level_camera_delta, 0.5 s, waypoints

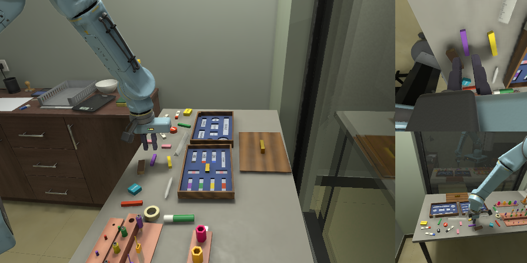R -176 426 669, 0 100 -1, 100 0 -6, 17. Camera 486, -3 50 87, 100 6 0

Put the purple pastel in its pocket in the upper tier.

R502543503501501500500
